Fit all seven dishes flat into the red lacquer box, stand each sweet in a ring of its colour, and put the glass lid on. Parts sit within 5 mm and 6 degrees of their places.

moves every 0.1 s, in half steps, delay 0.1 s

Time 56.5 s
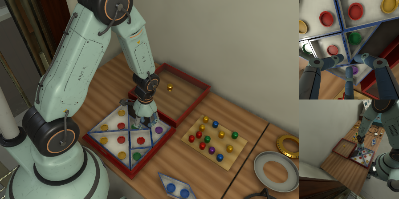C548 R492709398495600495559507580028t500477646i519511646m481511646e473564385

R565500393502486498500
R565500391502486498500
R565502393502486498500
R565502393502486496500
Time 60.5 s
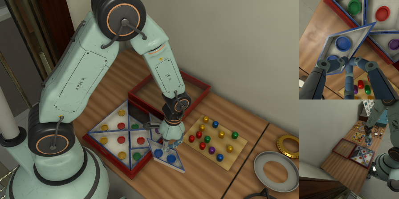C548 R513704372494599488547513587000t500490646i505503645m495503646e481563371

R452502612502510502500
R453502609500510502500
R451502610500510502500
R451500610502510502500
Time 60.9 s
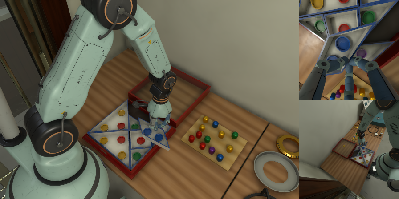C548 R503704396493599488554513583000t500490646i505503645m495503646e474563382

R453500609502512502500
R457504601502510502500
R462510589502508500500
R472518566502506500500
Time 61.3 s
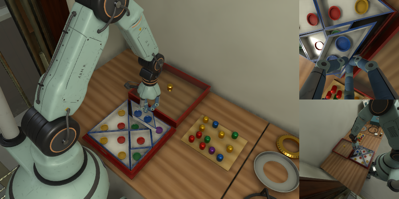C548 R493704418492599489560514579000t500490646i505503645m495503646e469566393

R483526537500504502500
R493520519
hold
hold
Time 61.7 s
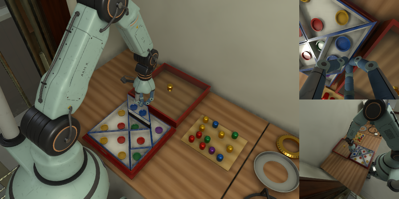C548 R489708428492599489563514577000t500490646i505503645m495503646e468571399

R500500498
hold
hold
R502510500502502500500
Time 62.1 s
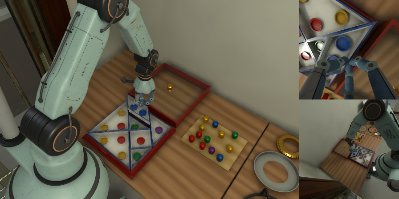C548 R489708428492599489563513577000t500490646i505503645m495503646e469571399

R502520500504502500500
R502526500
R500524500
R500520500
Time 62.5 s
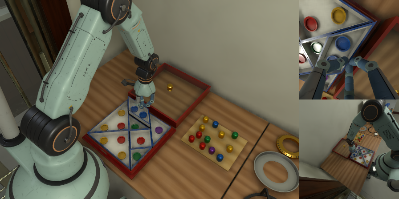C548 R489713428492599491564512576000t500490646i505503645m495503646e470573401

R498516502
R498514502
R500512502
hold
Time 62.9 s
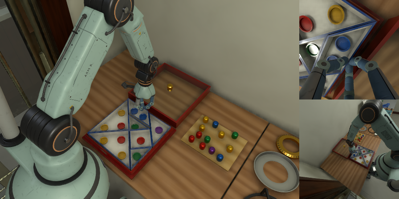C548 R489717429492599491564512576000t500490646i505503645m495503646e472576403

hold
R498504500t500520488i476486480m524486480
Rt500507496i491495494m509495494
Rt500499500i501500500m499501500
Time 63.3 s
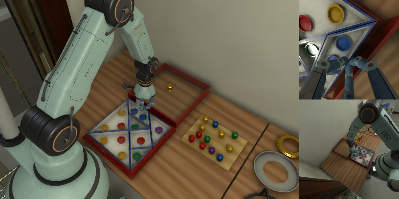C548 R489717429492599491564512576000t500490646i505503645m495503646e472576403

R500498498t500497500i503502500m497502500
R506482498t500496499i504503500m496503500
R518466495t500484499i515509500m484509500
R551462486502500500500t500482500i518510501m482510501
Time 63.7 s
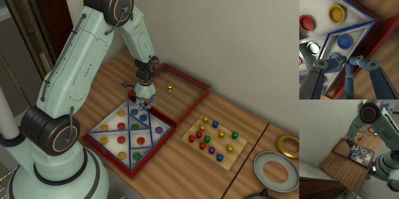C548 R490714429492599491564512576008t500485646i509505645m492505645e471575402

R587468478t500488501
R610482472502500502500
R620494470
R622500468502500500500
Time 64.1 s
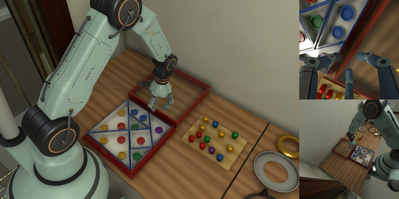C548 R509709424491599493564511576043t500470647i525514647m475515647e477573396

R626500467
R624500469502498498500m499500500
R624502469
R624502467502500498500
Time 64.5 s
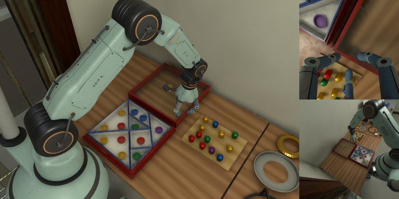C548 R536709417491599495563510577044t500470647i526515647m474515647e490581391

R622502468
R616504470502500498500
R607512475
R575522483
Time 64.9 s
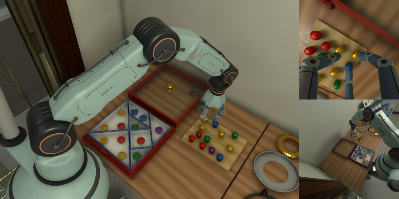C548 R562710410491599496563509577044t500470647i526515647m474515647e502593386

R541528489
R516518497
R504506500
R500500500502500500500
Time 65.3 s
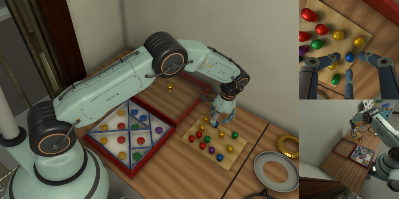C548 R570714408491600496563509577044t500470647i526515647m474515647e508603384

hold
hold
R500514500t500505500i495498500m505497500
R500526500500500498500
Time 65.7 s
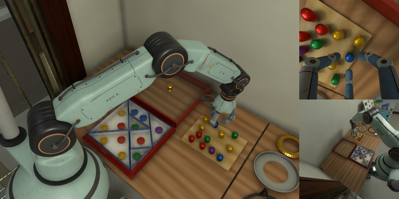C548 R570714408491600497563508577044t500470647i526515647m474515647e508603384

R500528500t500505500i496498500
R500524500t500505500i496497500m505497500
R500514500t500505500i496497500m505497500
Rt500505500i496497500m505497500
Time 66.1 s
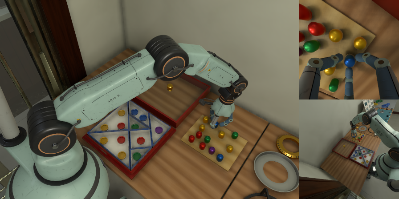C548 R570720408492600497563508577031t500477647i521512647m480511647e509607384

Rt500505500i495497500m505497500
R500500500t500505500i495497500m505497500
Rt500501499i499500499m502499499
R500496500t500504498i495497497m506497497
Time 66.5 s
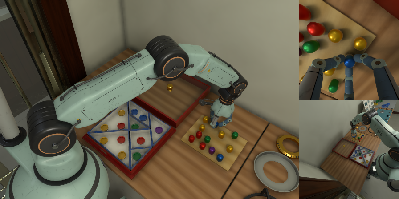C548 R570720408492600497563508577023t500481647i518510648m483509648e509607384

R498478500t500506497i492496496m508496495
R490458503500498500500m508496496
R461448509500494500500
R425450515500490500500
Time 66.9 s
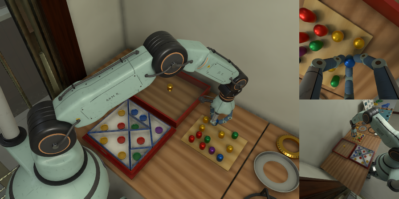C548 R569714408492600497562508578021t500482646i517509647m484509647e508603384

R395466521498488500500
R379486524498486502500
R372496527500484502500
R372498527500484502500
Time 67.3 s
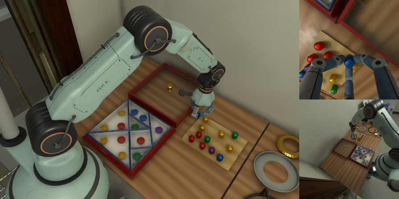C548 R546708413493600495554508584021t500482646i517509647m484509647e497586387

R370500527500486502500
R372500527500486502500
R372500527500484502500
R371500525500484502500
